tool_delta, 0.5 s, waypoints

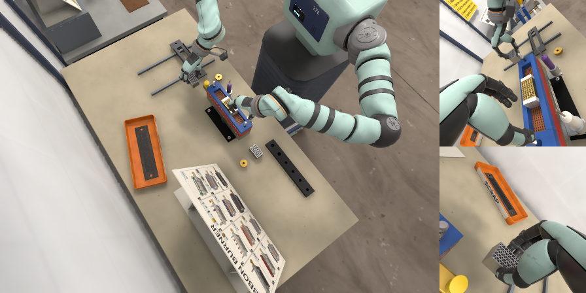R -85 823 546, 0 100 -1, -82 -1 -57, 24, tips 13 21 104, 17 57 105, 4 58 105. L 95 762 375, 0 100 0, 86 0 -50, 47, tips 13 -9 105, 18 -69 105, 3 -69 105. Base. Camera 940, 2 95 32, 100 -2 0

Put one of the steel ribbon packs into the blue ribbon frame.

R577470385500500500486t501517495i500488497m500493498 L470571523501500449497t500498500i500501499m500501500 B500500500
